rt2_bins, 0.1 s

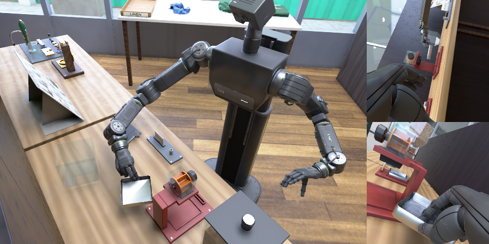R 610 -113 84, 5 52 -85, 57 68 45, 0, tips 13 35 103, 19 45 106, 5 43 105, -8 35 48, -17 32 45. L 228 373 39, 72 -3 -69, -40 80 -45, 81, tips 13 10 103, 18 -89 104, 3 -90 105, -11 -90 102, -24 -88 86. Camera 998 377 880, -62 -45 -64, -62 78 5

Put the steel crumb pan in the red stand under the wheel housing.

0 117 134 123 128 128 147 255 128 128 128 128 128 128 128 128 128 128 128 128 128 128 128 128 128 128 128 128 128 0 128 128 128 128 128 128 128 128 128 128 128 128 128 128 128
